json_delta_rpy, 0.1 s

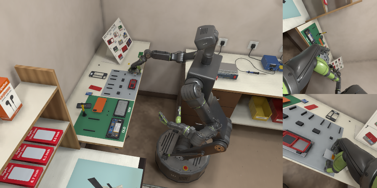R 595 -157 1, -11 27 -96, 97 25 -4, 25, tips 16 19 106, 16 75 108, 6 43 74, -10 40 66, -22 39 59. L 118 346 267, 57 -77 28, -81 -49 32, 96, tips 15 12 123, 21 -106 124, 4 -106 125, -13 -107 122, -28 -104 102. Base. Camera -53 1158 1193, 29 -65 -70, -91 -42 2

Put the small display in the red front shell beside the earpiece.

{"right": {"rotation": {"roll": 0.0, "pitch": -0.1, "yaw": 0.0}}}
